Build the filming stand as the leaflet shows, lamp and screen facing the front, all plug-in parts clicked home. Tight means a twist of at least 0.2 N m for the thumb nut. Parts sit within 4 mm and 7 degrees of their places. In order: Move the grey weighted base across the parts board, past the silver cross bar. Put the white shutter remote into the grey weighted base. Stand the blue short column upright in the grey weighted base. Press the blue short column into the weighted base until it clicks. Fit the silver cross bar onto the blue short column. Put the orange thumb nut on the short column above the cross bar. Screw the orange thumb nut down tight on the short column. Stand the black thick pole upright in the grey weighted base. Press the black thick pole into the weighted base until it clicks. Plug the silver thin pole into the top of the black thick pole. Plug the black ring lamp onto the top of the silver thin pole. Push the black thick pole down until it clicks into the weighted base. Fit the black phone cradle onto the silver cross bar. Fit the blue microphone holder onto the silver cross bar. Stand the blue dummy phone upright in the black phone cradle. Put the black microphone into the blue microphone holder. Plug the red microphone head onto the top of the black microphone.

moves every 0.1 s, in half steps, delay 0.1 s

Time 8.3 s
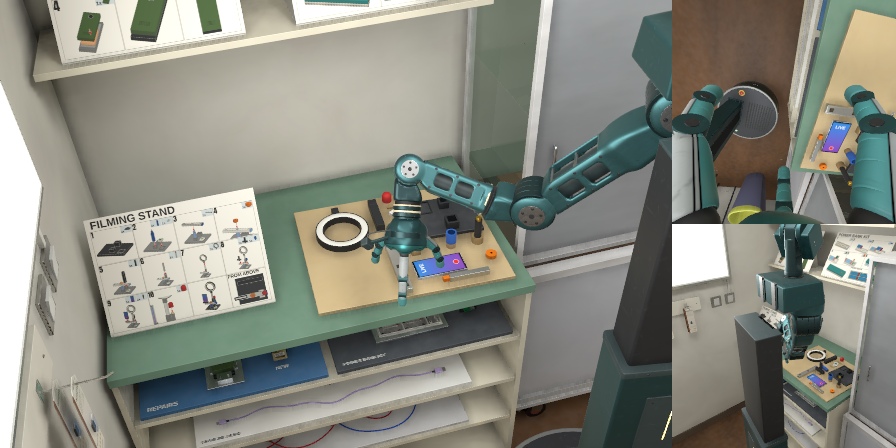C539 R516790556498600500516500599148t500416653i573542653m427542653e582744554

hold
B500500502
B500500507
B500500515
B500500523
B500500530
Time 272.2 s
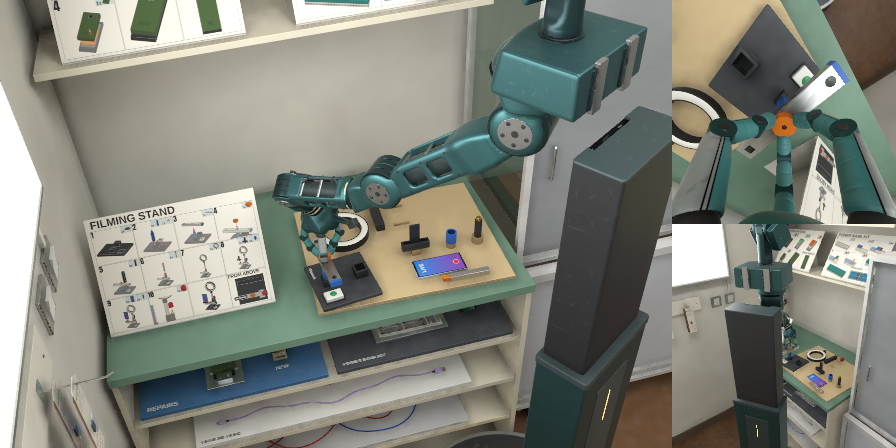C539 R468812601501600498418500443022t500480652i518510651m485509651e507732563

Rt500521489i475486485m524486484
Rt500523488i474485483m526485482
Rt500521489i475486484m525486483
R500498500i476486485m524486484
hold
R501500498
R501504498t500519491i478487487m522487486
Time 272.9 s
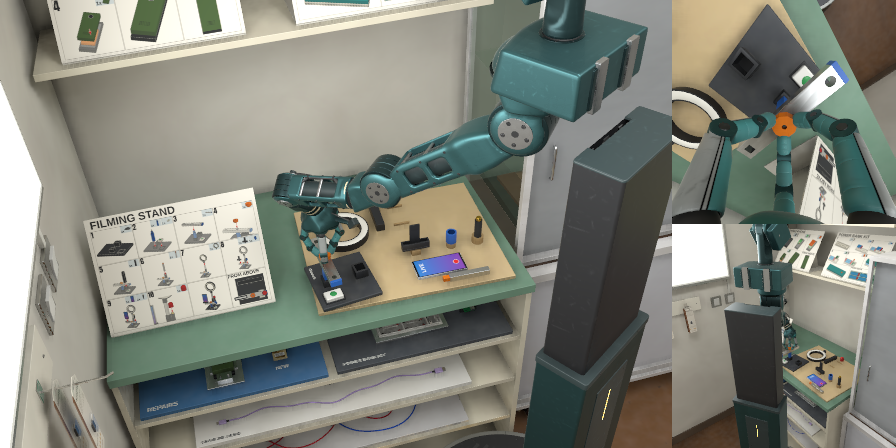C539 R468812601501600498418500443022t500480652i518510651m485509651e507731563

Rt500509496i489494494m511493494
R501506498t500499500i500500501m500500501
Ri501500500m499500500
Rt500499500i501501500m499501500
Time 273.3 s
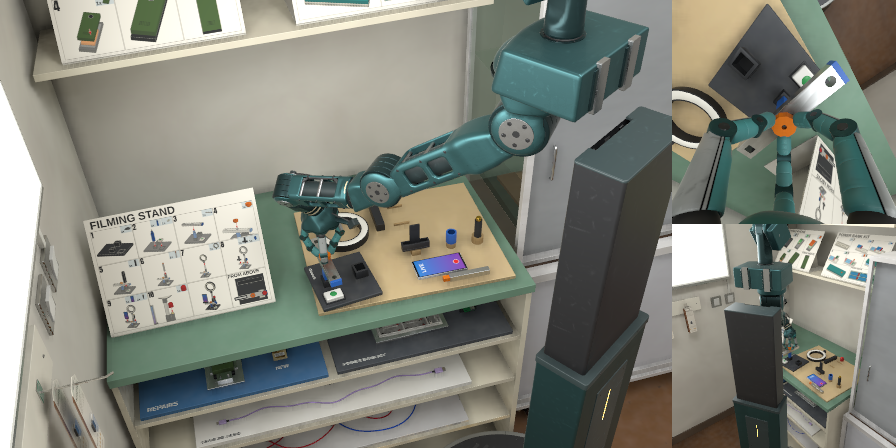C539 R468812601501600498418500443024t500479652i519511652m484509652e507731563

Rt500499500i501501500m498501500
Rt500497500i503501500m497501500
R502502501t500495500i505503500m494504500
Rt500495500i504502500
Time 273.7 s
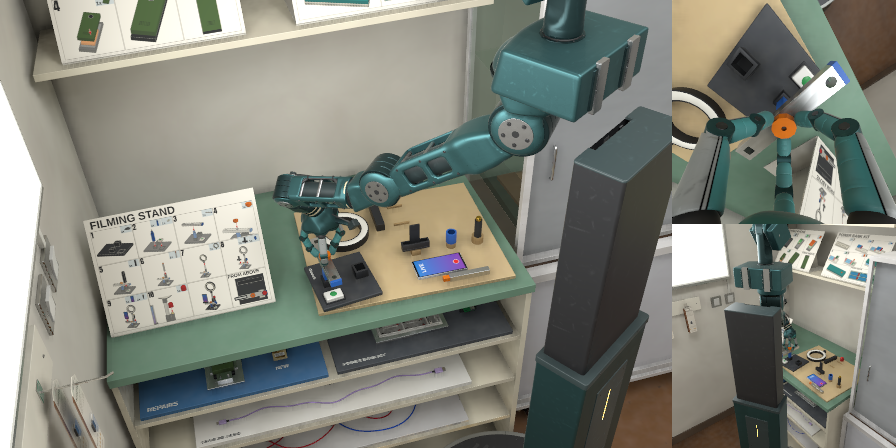C539 R468813601501600498418500443029t500477652i520512652m482510652e507731563

Rt500497500m494504501
Rm495503501
R500498500m499501501
R500494500
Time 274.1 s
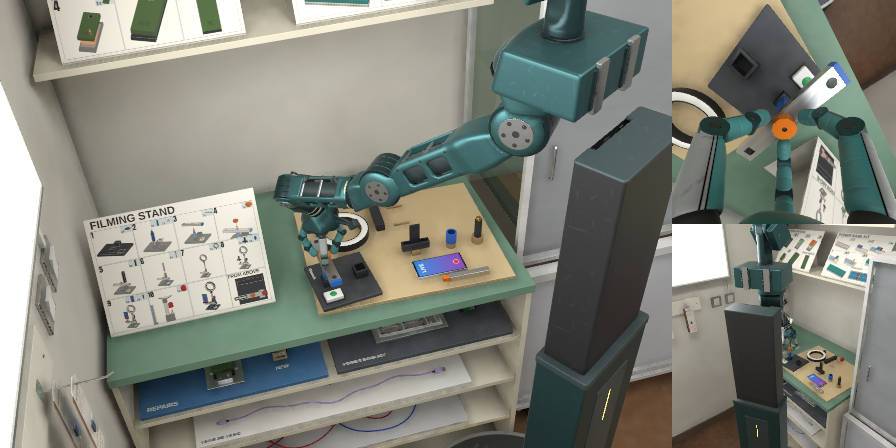C539 R468813601501600498418500443039t500472652i524514652m475514652e507731563

R501484503500498500500
R503472508t500499501i501501501m499500500
R508460524501494498500t500494501i505503501m496502500
R517454546501490498500t500495500
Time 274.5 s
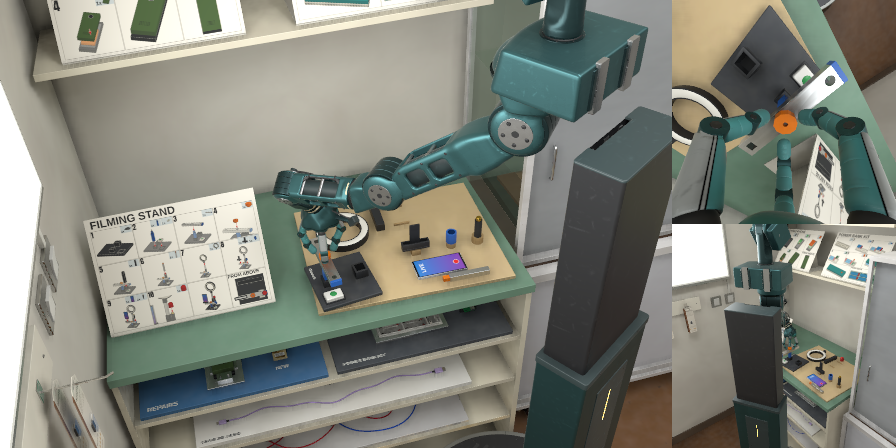C539 R468810602501600498418500442040t500472652i524514652m475514653e509733563

R525454571501484498500m497502500
R537462588503480499500
R543472597503478499500
R549482600504476500500
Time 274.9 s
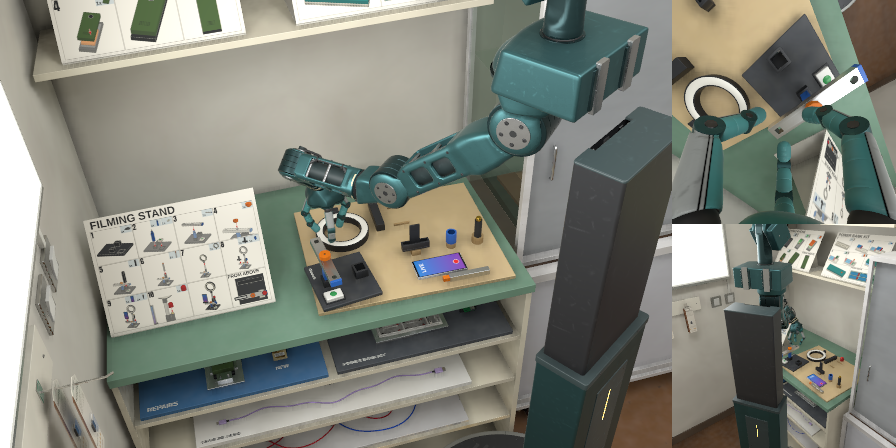C539 R473801614502600499425501434050t500467652i529517653m471516653e513735567

R550484601504476500500
R551484599506476501500
R550480601506474501500
R551480599506474501500
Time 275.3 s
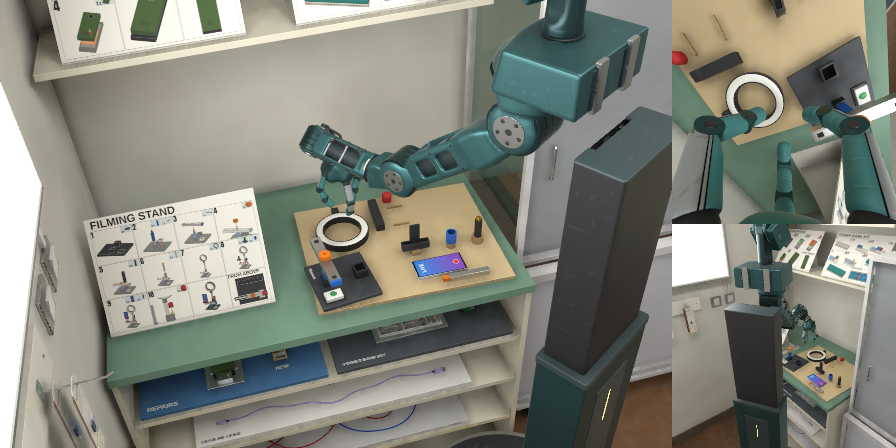C539 R483797635502600502437503422050t500467652i529517653m471517653e519734576

R553478600505474503500
R554480598507474504500
R556480595508476502500
R552482588508476502500
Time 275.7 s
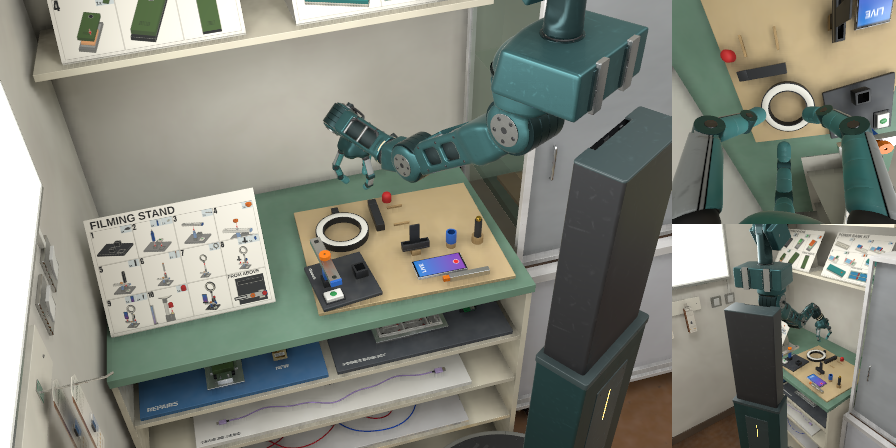C539 R494793656500600506453505412050t500467652i529517653m471517653e526731585

R544484573506480501500
R532486552504486502500
R517492529504492502500
R505496512
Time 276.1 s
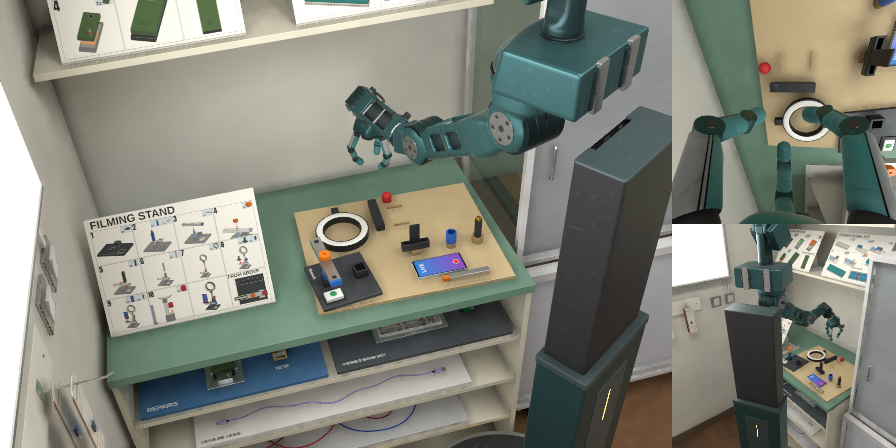C539 R503790671498600509465508407050t500467652i529517653m471517653e531727593

hold
hold
hold
R500504500
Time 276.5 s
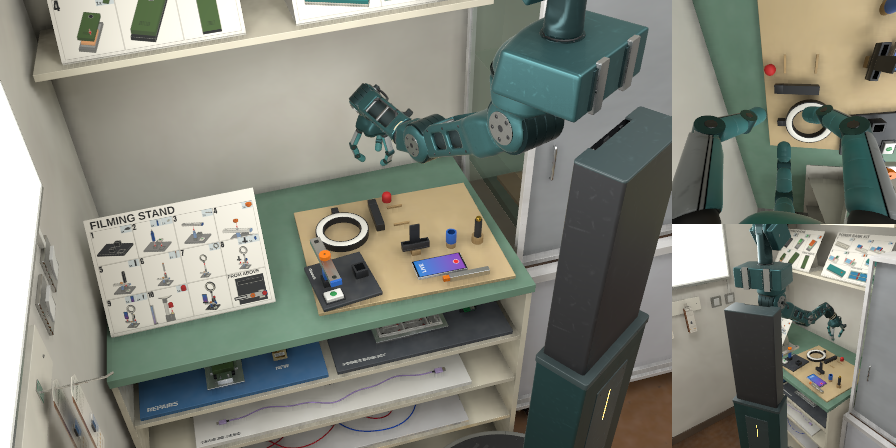C539 R503789673498599510467509406050t500467652i529517653m471517653e532727593

R502514501e499510502
R500526500e499526502
R500538500e499538502
R498548499e497538501
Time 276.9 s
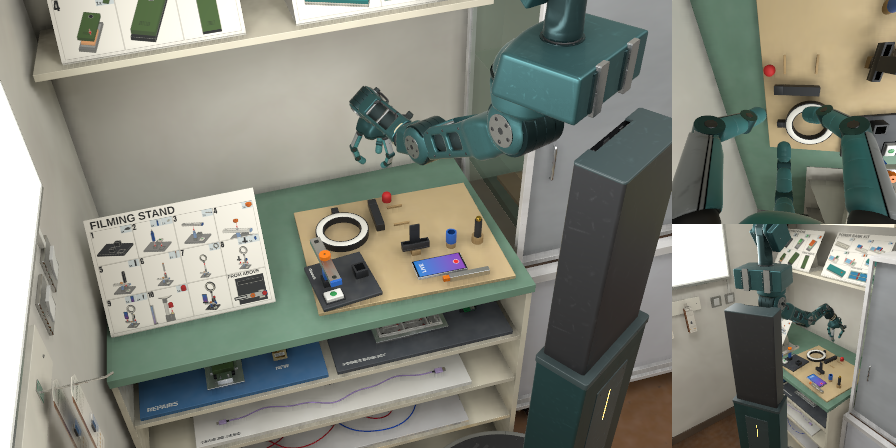C539 R504792673498599510467509406050t500467652i529517653m471517653e532729593

R500550500e498536504
R500544500e499536502
R500538500e499538502
R500538500e499538502
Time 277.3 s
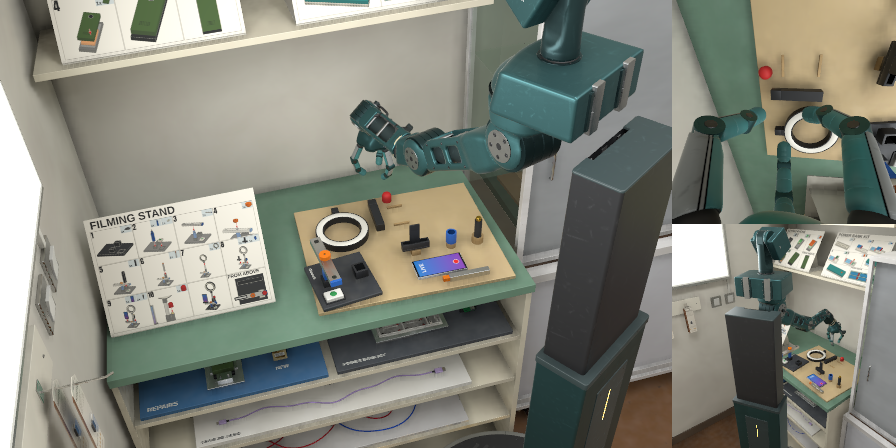C539 R503802673498599510467509406050t500467652i529517653m471517653e532737594

R500538500e500540500
R500536500e500542500
R500540500e500542500
R500542500e499540502
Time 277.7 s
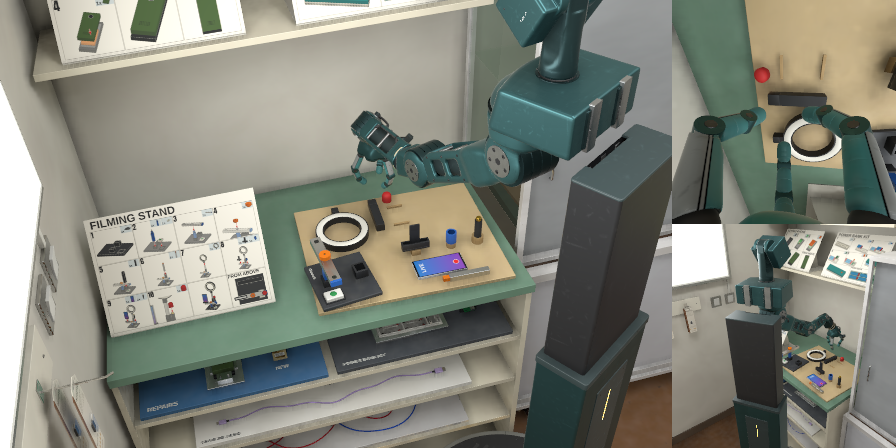C539 R503810673498599510467509406050t500467652i529517653m471517653e532745594

R500540500e499540502
R500538500e500540500
R501538498e500540500
R501538498e500538500
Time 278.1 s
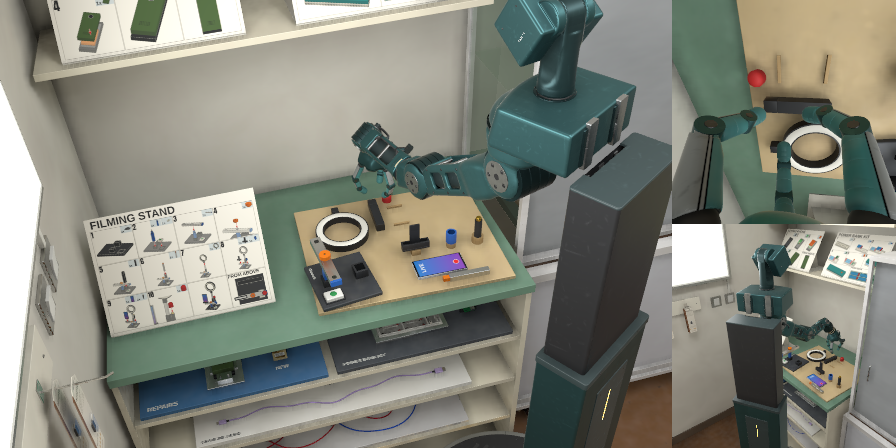C539 R503818673498599510467509406050t500467652i529517653m471517653e532753594

R500536500e499536502
R500536500e497538501
R500534500e499538502
R500528500e500540500
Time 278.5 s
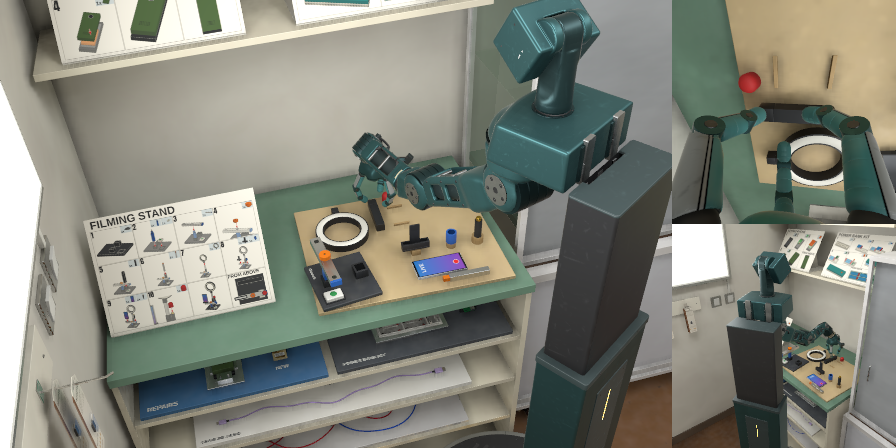C539 R503826673498599510467509406050t500467652i529517653m471517653e532760594

R500516500e500532500
Re500516500
hold
hold
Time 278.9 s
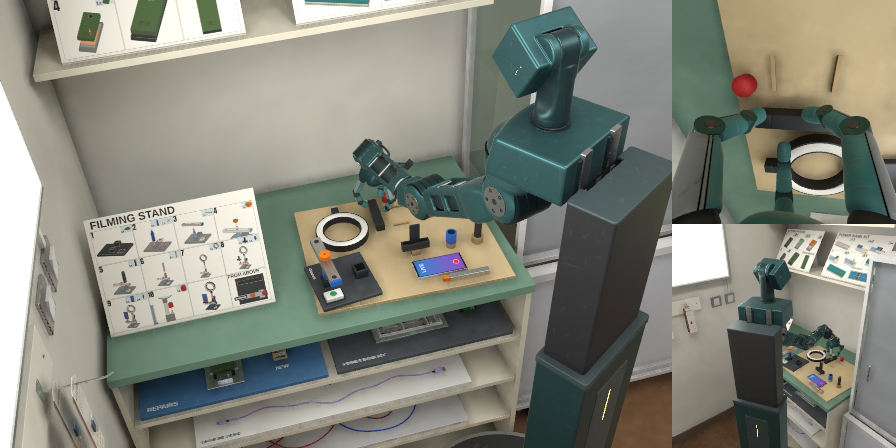C539 R503829673498599510467509406050t500467652i529517653m471517653e532767593

hold
hold
R499496502498500499500
R499492502
R499492502499500497500
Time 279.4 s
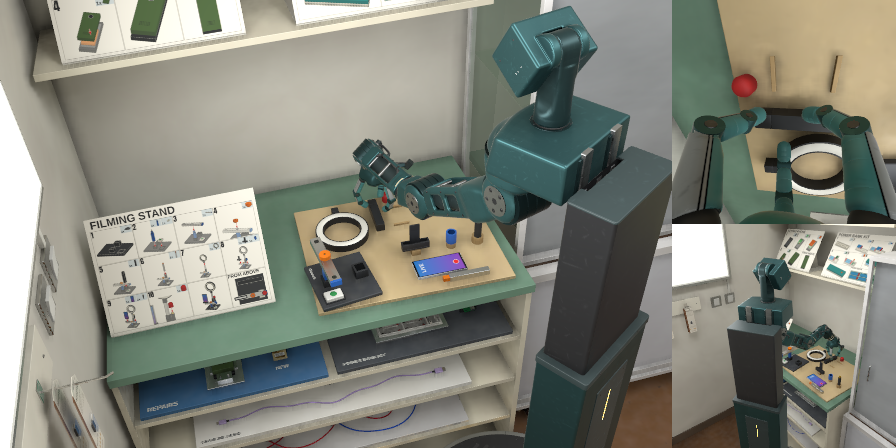C539 R503829673498600510467508406050t500467652i529517653m471517653e532766594

hold
R498500499
R497504496502500501500
hold
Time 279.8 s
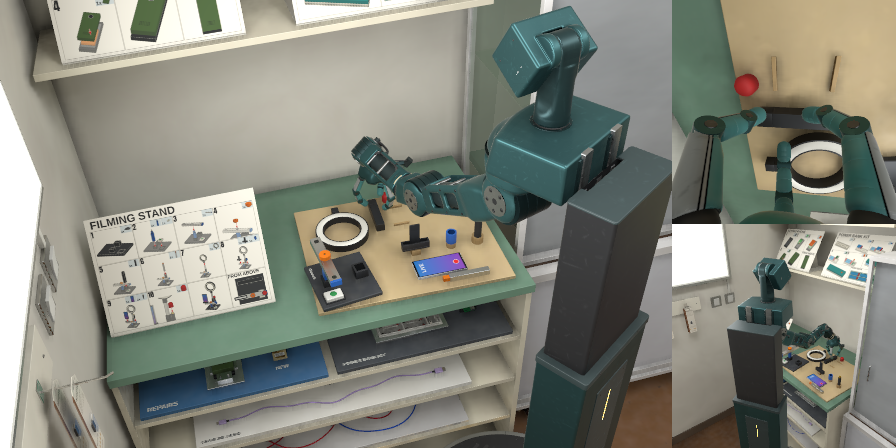C539 R503828673499600509467508406050t500467652i529517653m471517653e531765594

hold
R500502500
hold
hold
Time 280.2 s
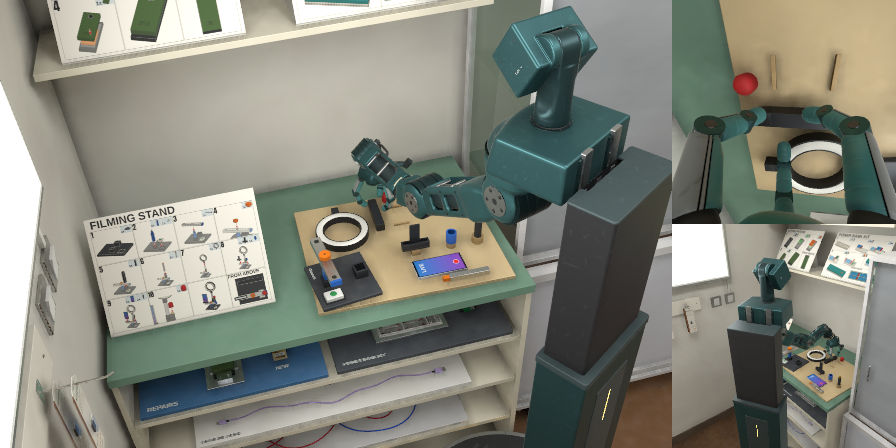C539 R503829673498599510467509406050t500467652i529517653m471517653e531766593

hold
R501506498
R503514499
R503526499
R502532501
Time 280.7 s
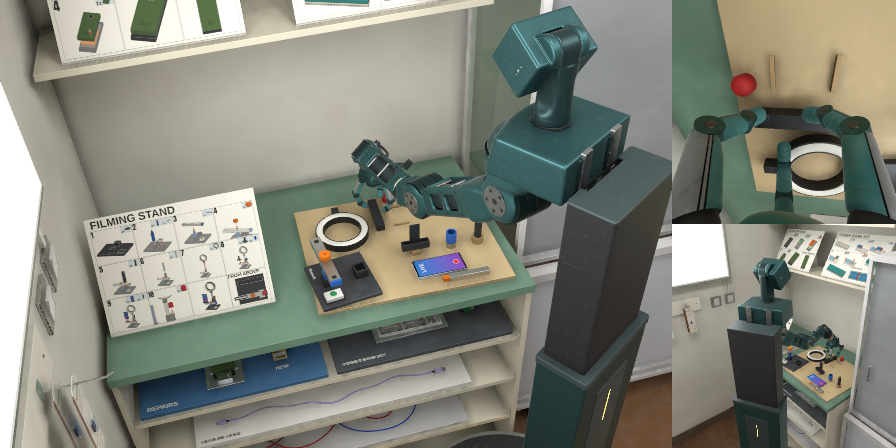C539 R503830672499599510467509406050t500467652i529517653m471517653e531766593

R502532501
R500526500502502501500
R500518500
R500512500
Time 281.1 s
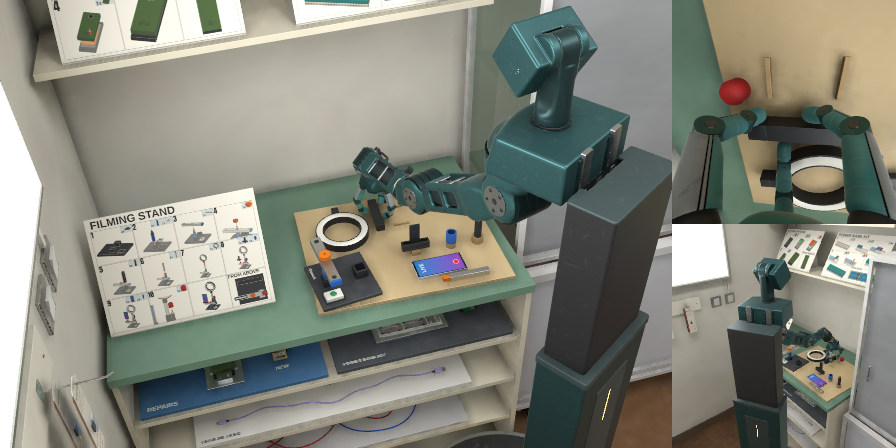C539 R504836673498599510466509406050t500467652i529517653m471517653e531763595

hold
R500504500
hold
Rt500505500i495497500m505497500
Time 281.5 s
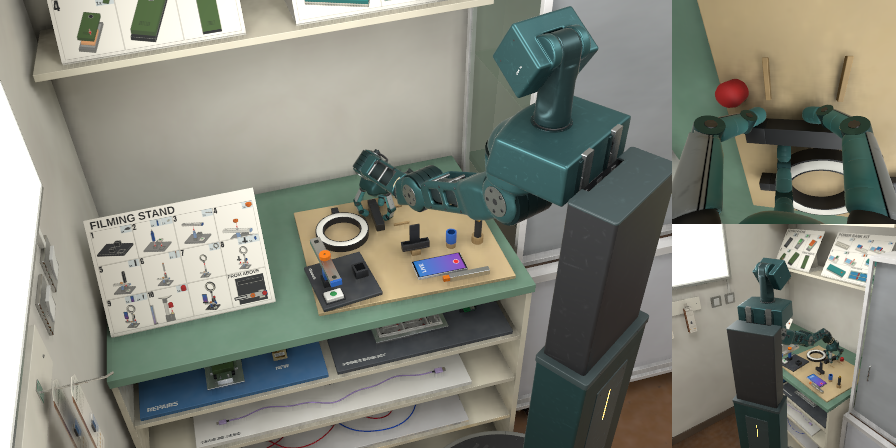C539 R504837672498599511466509406050t500467652i529517653m471517653e530762596

Rt500510500i491495500
Rt500505500m505497500
Rt500505500i495497500m505497500
Rt500502499i498499499m504498499
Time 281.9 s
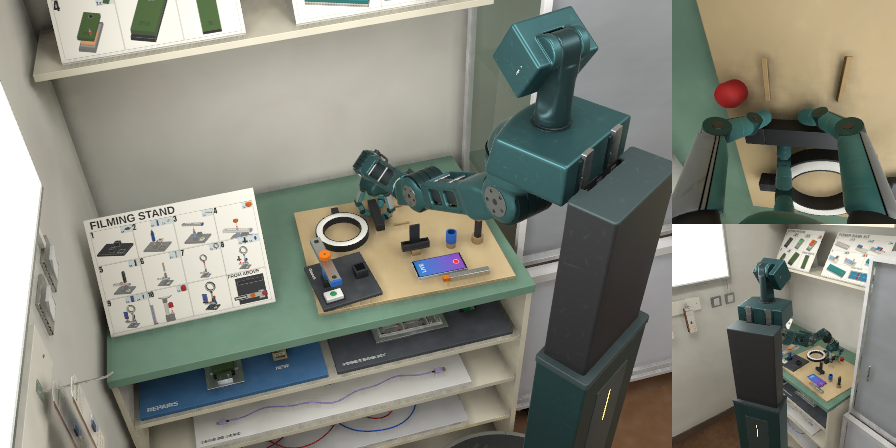C539 R504837672498599510466509406037t500474652i523513653m476514653e530762595

Rt500509497i491495496m511494495
Rt500514494i483490491m518490490
Rt500516493i480489489m521488488
Ri483490491m522487488
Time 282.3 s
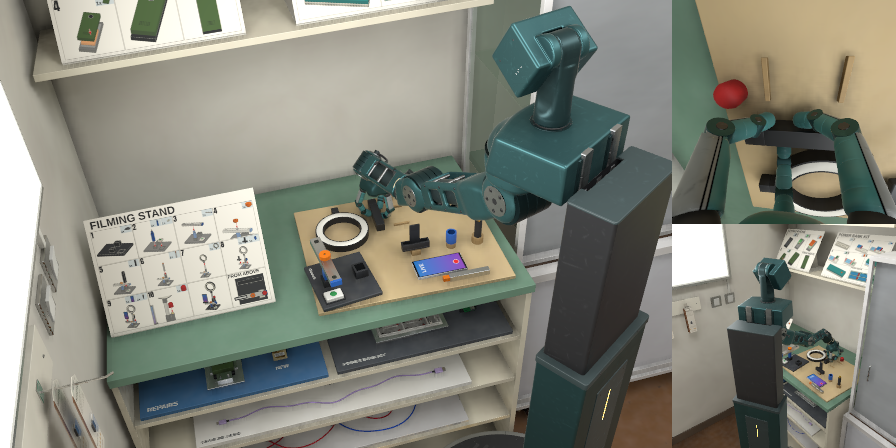C539 R504838673498599511466509406026t500480650i517510650m478513652e530763595

Rm521488489
Rt500509496i488493494m520488490
Rm519489491
Rt500508497i489494495
R500496500t500507497i490494495m518490492
R500490500i491495495m517490492
R497482501503498499500t500506497i492495496m516491493
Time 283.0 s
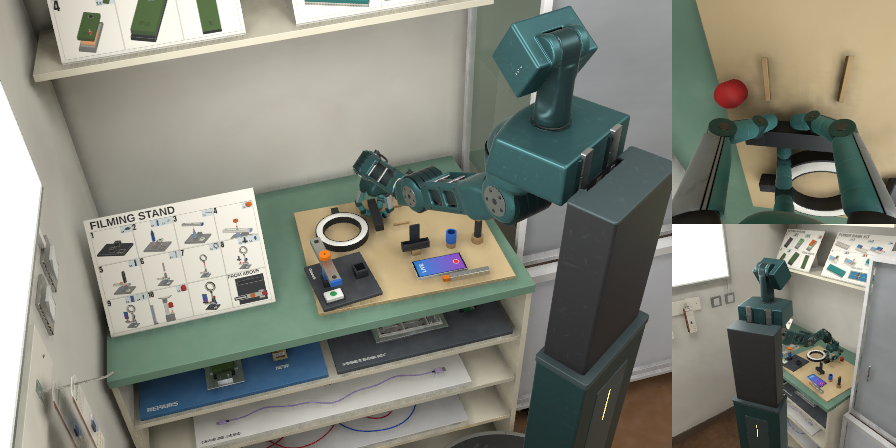C539 R504838673498599511466509406025t500482650i515509650m477513652e530763595

R496472500507498499500t500505498i493496497m515491494
R491464496515498496500i494496497m514492494
R487460494525498495500t500504498
R485462486531496495500t500504499i495497498m513492495
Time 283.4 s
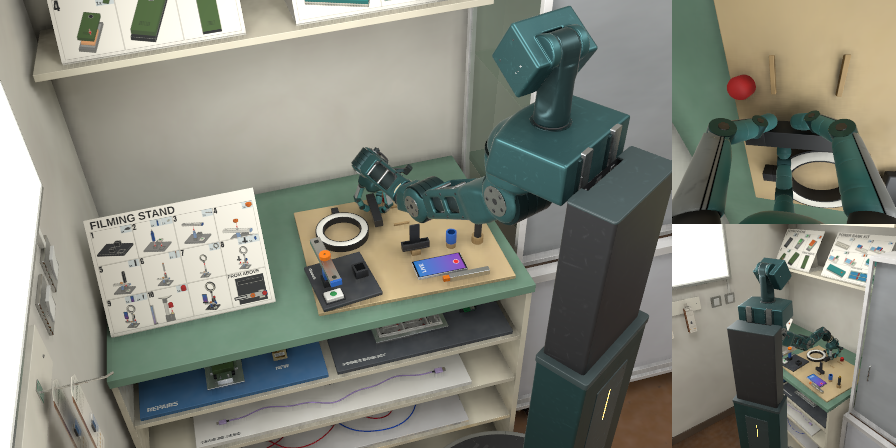C539 R503832673499599516467515407025t500482650i516509650m477513653e531769591

R485466477535496497500t500503499m512493495
R488470470537496498500i496497498
R490474462538496499500i496498498m511494495
R491478455539496502500t500502499i497498499m510494496
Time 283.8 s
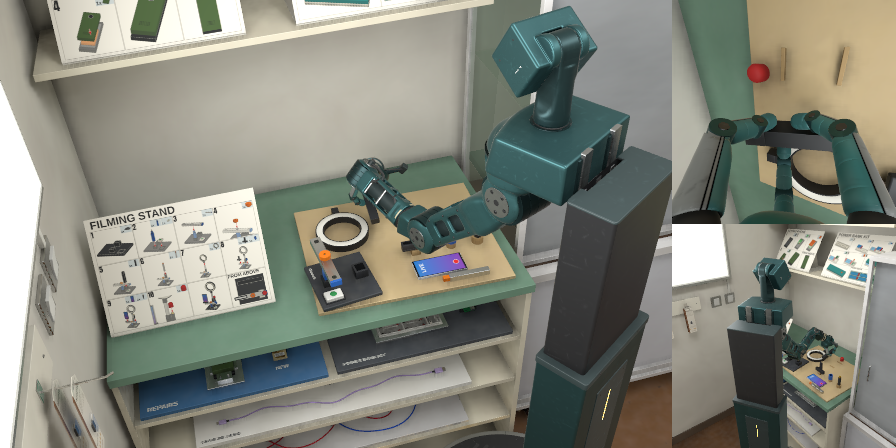C539 R500825669501592539470537412026t500481651i516509650m477513653e533782578

R492482449538496503500t500501499i498499499
R491482442538496508500m509495496
R487484436538494510500
R486486433538494510500t500503499i496498498m511493496
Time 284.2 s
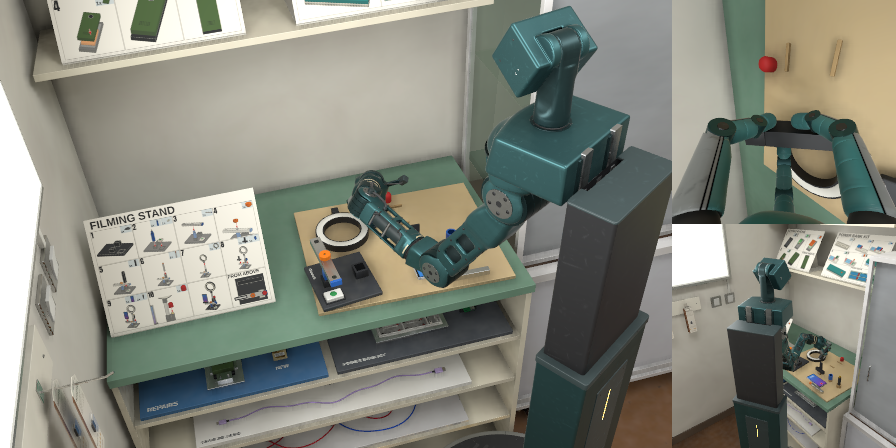C539 R498820660497578562471559425027t500481651i516509650m477513653e539794562

R484486434538494510500t500505498i493496497m514492494
R485484432537494511500t500506498i492496496m515491494
R485482432536494513500
R486480433536492513500t500505498i494496497m514492494
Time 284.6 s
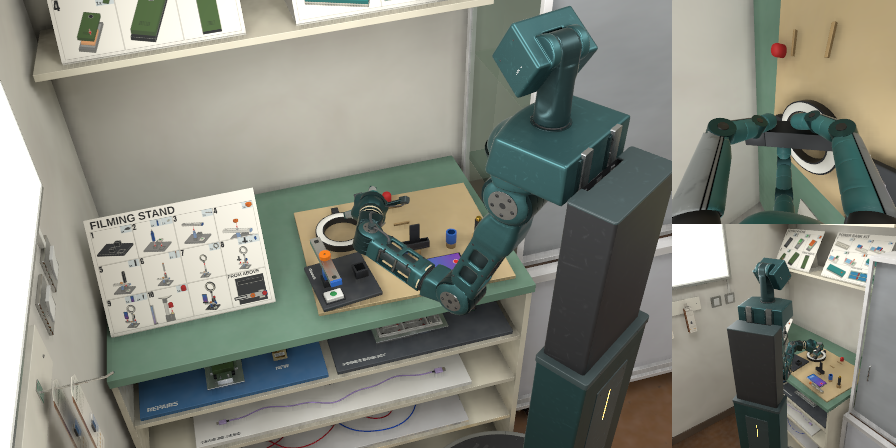C539 R495816646488558580469575441026t500481650i516509650m477513653e547800548

R488476434536492513500t500504499i495497498m513493495
R492476431535492515500t500503499i496498498m512493495
R493478432535492515500t500502499m511494495
R497484434535492515500t500501499i498499499m510494496
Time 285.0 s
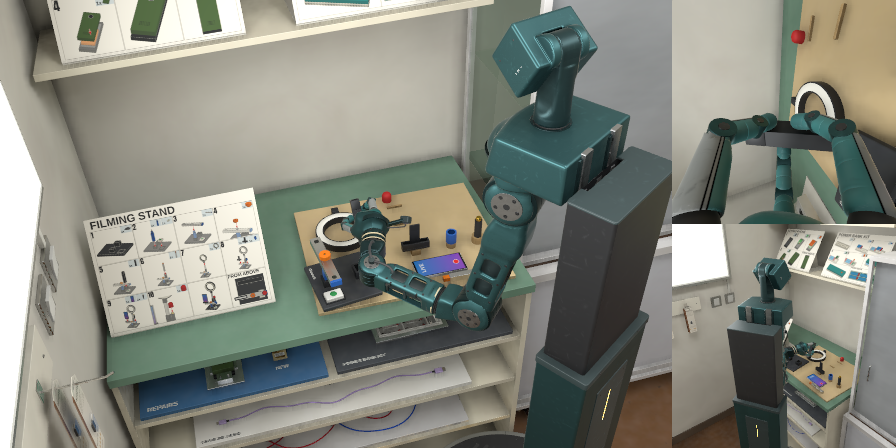C539 R492811632479535591463584459026t500481651i516509650m477513653e555803539

R498492432535490515500m509495496
R500502433532490516500
R500510433532488516500t500503499i496497498m512493495
R499514439530488512500t500505498i494496497m514492494
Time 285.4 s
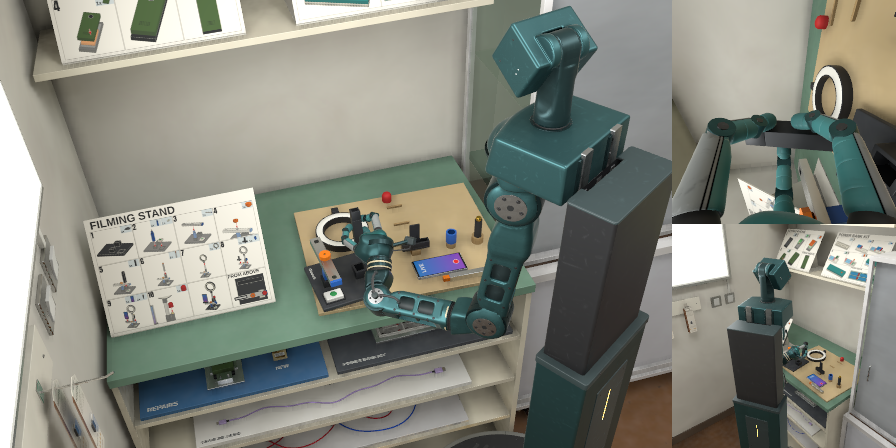C539 R492808618470510595456587477027t500481650i516509650m477513653e560804535

R500520451524490510500i493496497
R500520469514492507500
R500516487507496504500
R500510496i495497497
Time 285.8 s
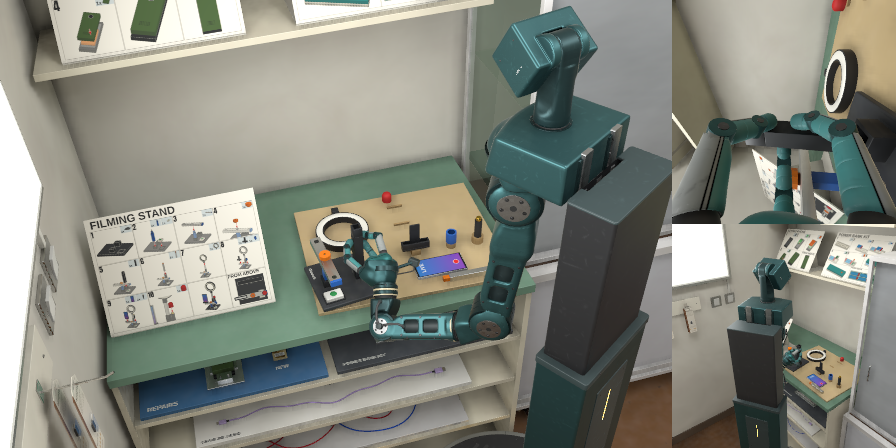C539 R491811608463491592450586489026t500481650i516509650m477513652e561804534

R500504500t500504499i495497498m513492495
hold
hold
Rt500503499i496498498m512493495
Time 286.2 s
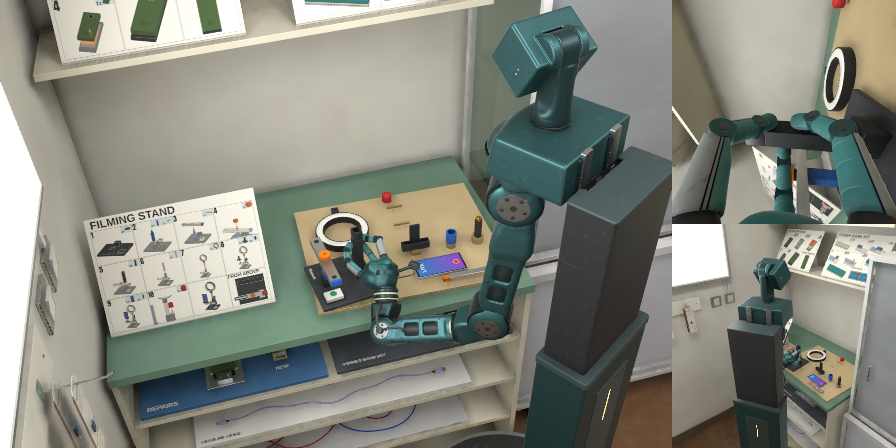C539 R491812607463490592450586490026t500481651i516509650m477513653e560804534

Rt500501499i498499499m510494496
Ri499499500m509495497
Rt500500499i499500500m508495497
Rt500501500i498499499m509495497
Rt500502499i496498498m511494496
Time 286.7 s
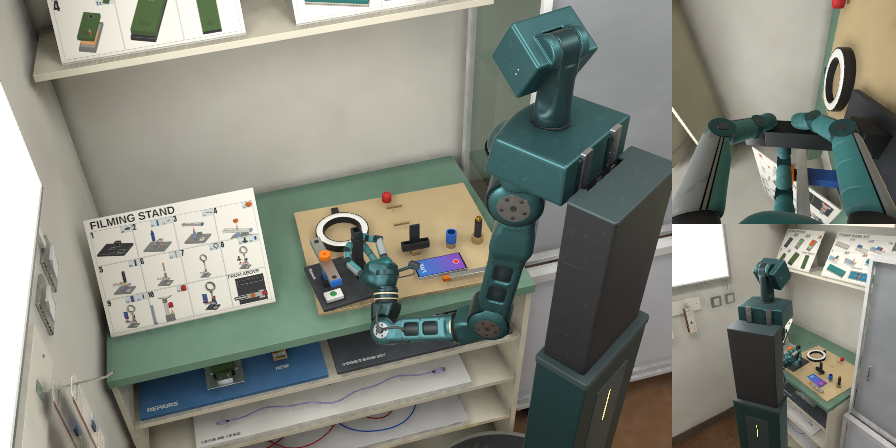C539 R491812607463490592450586490027t500481650i516510651m477513653e560804534

R502502501502500501500t500504499i494497497m513493495
R504504502i495497498m512493495
R504504502
R504504502t500503499i496498498
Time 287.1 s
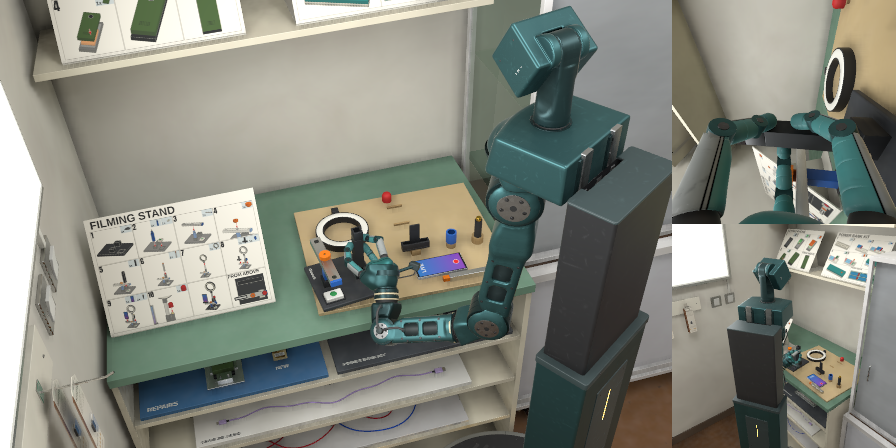C539 R492812608463489592450586490026t500481651i516509650m477513653e560804534

Rt500502499i497498499m510494496
Rt500501499i498499499m509495496
Ri499499500m509495497
hold
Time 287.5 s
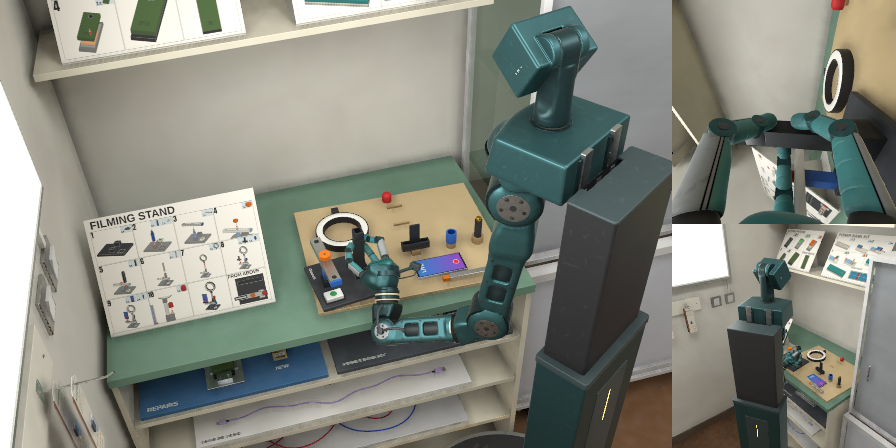C539 R492813608463489592450586490026t500481651i516509650m477513653e560804534

Ri497498499m511494496
Rt500503499i495497497m512493495
hold
Ri496498498
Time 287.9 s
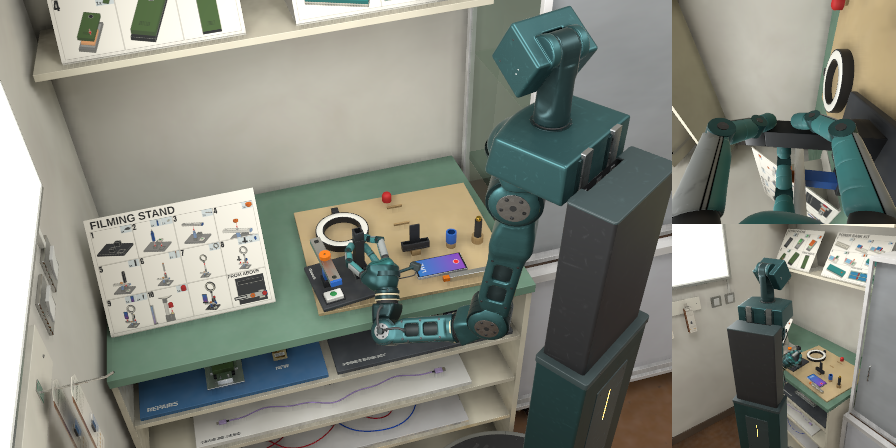C539 R492813608463489592450586490026t500481650i516509650m477513653e560804534

hold
R500502500500498500500
R500504500
R500508500
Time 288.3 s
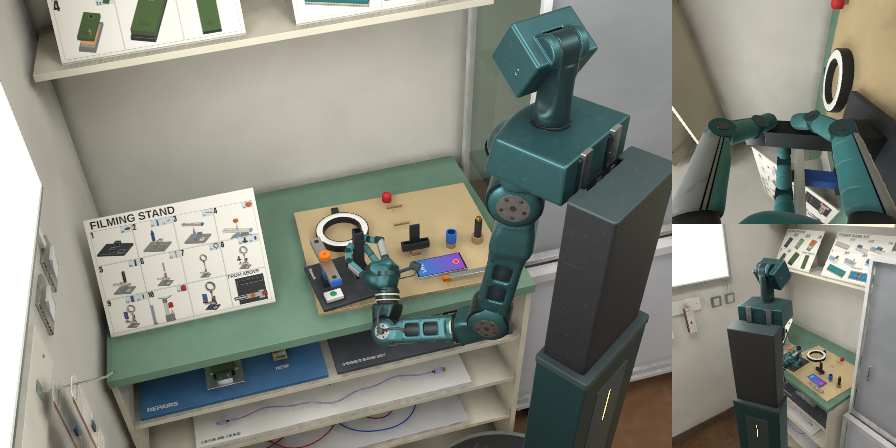C539 R492813608462489592450586490026t500481650i516509650m477513653e560804534

R500508500
R500508500
R500506500
R500504500498500499500
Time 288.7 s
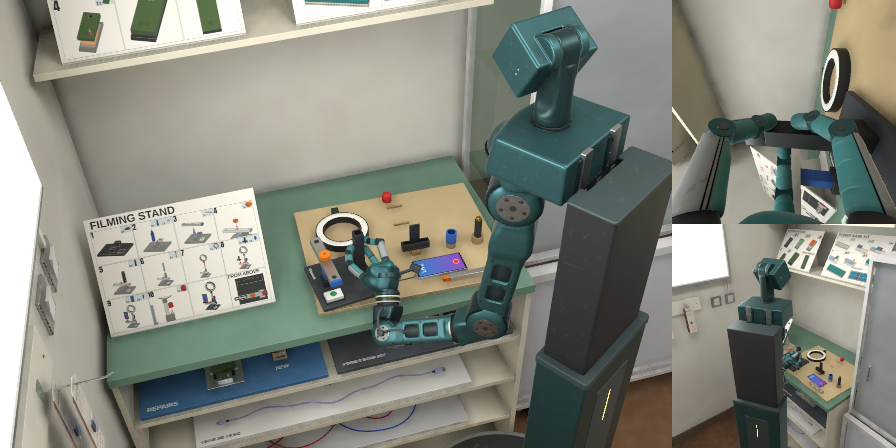C539 R492815608462489592450586490026t500481650i516509650m477513653e559804534

Rt500502500i497498499m510494496
Rt500501500i498499499m509495496
Ri499500500m508495497
Rt500499500i501500500m507496497
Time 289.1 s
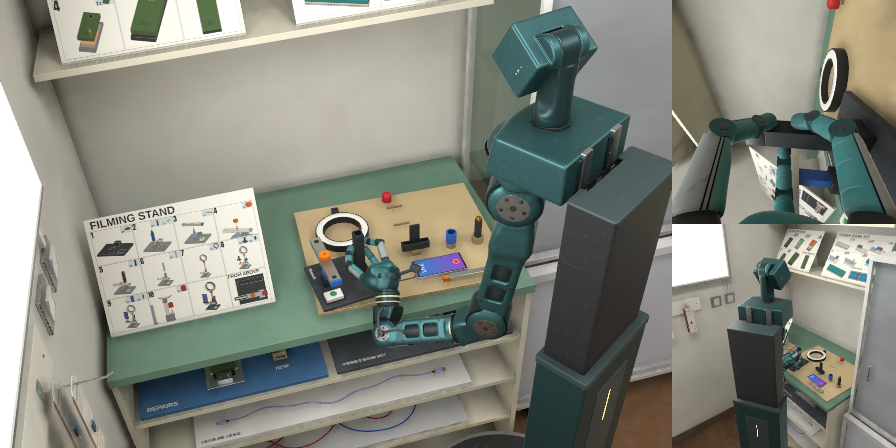C539 R492815608462490592450586489027t500481651i516509650m477513653e559804534

R500504500
R500510500m506496498
R500516500i499500500m507496497
R500518500t500502499i498499499m509495496
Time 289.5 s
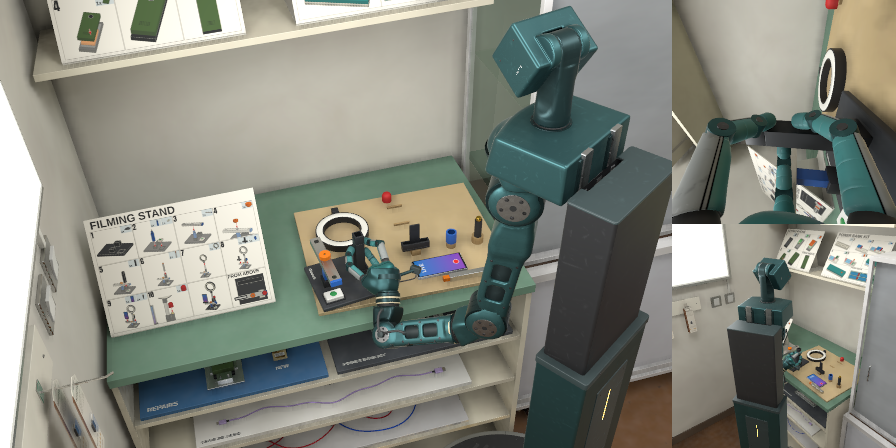C539 R492817608462490592450586489028t500480651i517510650m477514653e559804535

R500520500i497498499m510494496
R499518502
R500516500497500501500t500502499i496498498
R500514500t500503499m511494496
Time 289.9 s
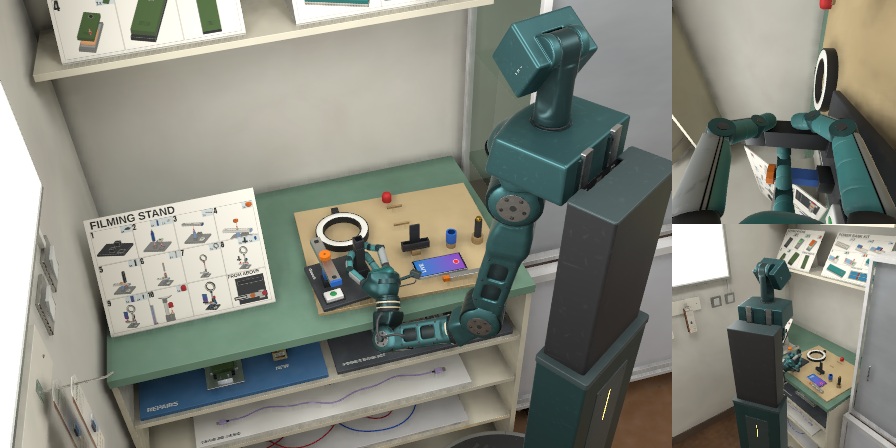C539 R492820608462489592450586490027t500480651i516509650m477513653e556803535

R500518500496500498500t500504499i496498498m512493495
R500520500t500504499i495497498m514492494
R499520502
R497514501496500498500t500502499i498499499m513492495
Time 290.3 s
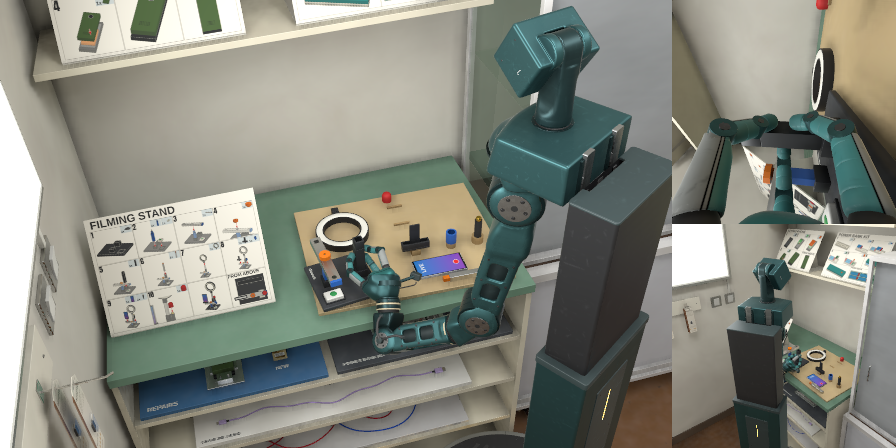C539 R492822608462490592450586489024t500483650i514508650m476514653e555803536

Rt500499500i500501500m511494496
Rt500498501i502502501m509495497
Rt500497501i503503501m508495497
Ri503503502
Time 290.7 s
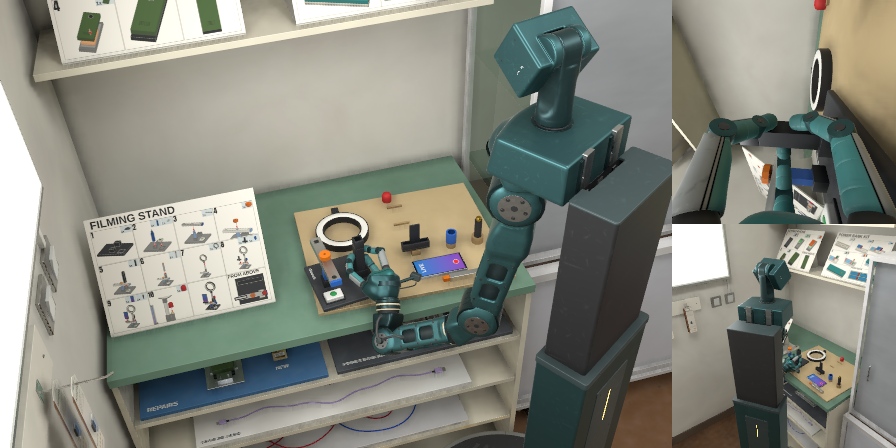C539 R492822608462490592450586489025t500482651i514508650m476514653e555803536

Ri503503501m507496497
R500504500t500501499i501502500m509494496
R500500500t500503499i499501500m510494496
R500494500501500498500t500504499i496499499m512493495
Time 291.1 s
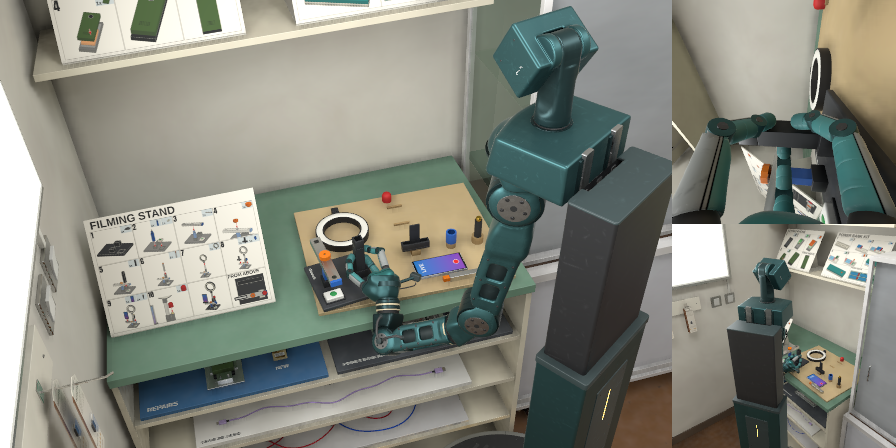C539 R492822608462491592450586488027t500480651i516509650m477514653e555803536

R500492500503500499500t500506498i493497497m515491493
R500492500t500503499i494498498m513492494
R500494500t499500500i498500500m510494496
R500496500502500501500t500499500i499501500m509495496
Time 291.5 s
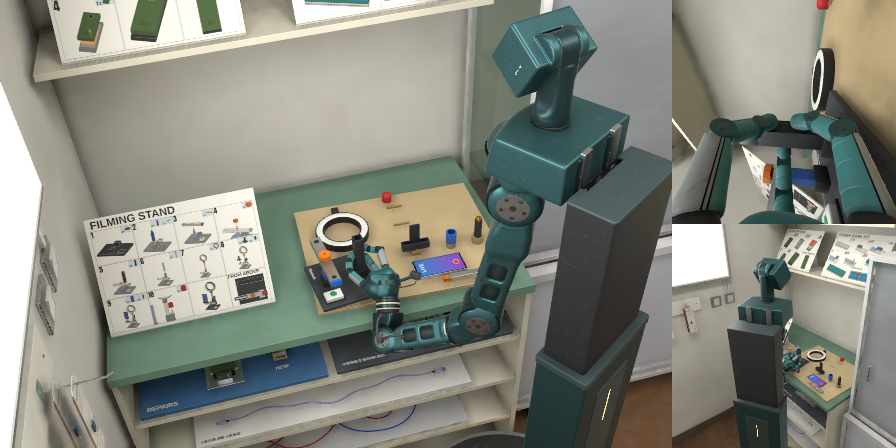C539 R492821608462490592451586489025t500482650i516509650m477513653e556803536

Rt500499500i500502500m508495497
Rt500499500i500502500m507496497
Ri499501500m508495497
Rt500501499i497500499m510494496
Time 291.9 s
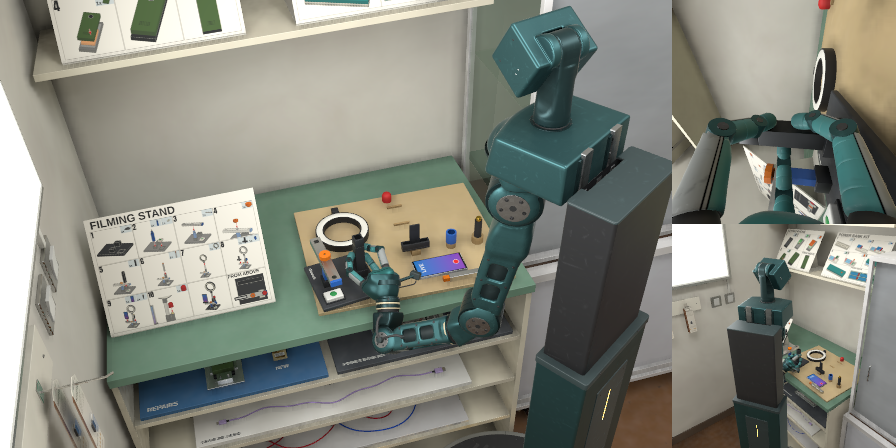C539 R492821608462489592450586490027t500481651i517510650m477514653e556803536

R500498500t500502499i496500499m511494495
R500500500t500503499i496499499m512493495
R500504500497500501500t500503499i495499498
R500508500t500503499i495497498
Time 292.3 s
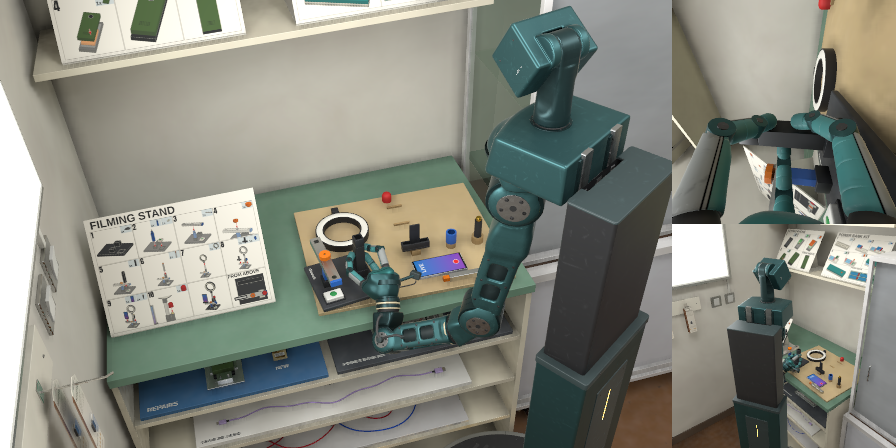C539 R492821608462489592450586489026t500481650i516509650m477513653e556803536

R500512500
R500514500498500499500i496498498
R500514500i497498499
R500516500496500498500i496498498
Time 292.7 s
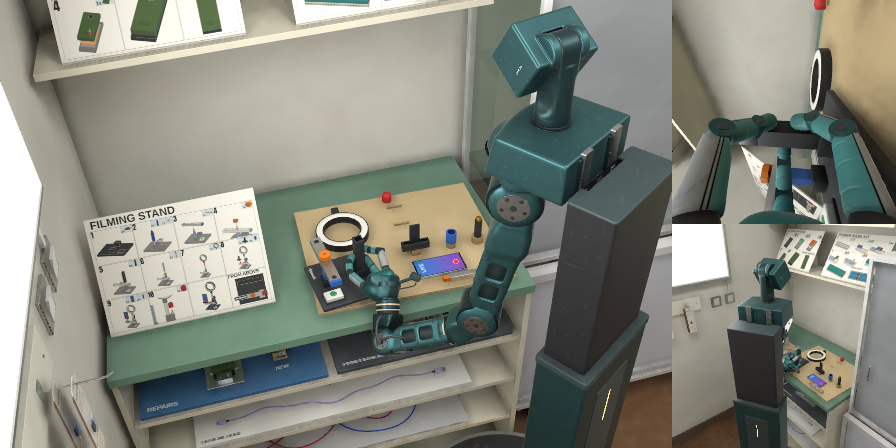C539 R492822608462490592450586489026t500481650i515509650m477513653e555803536

R500516500t500504498i496497498m514492494
R499516502
Rt500503499m514492494
Rt500502500m513492495
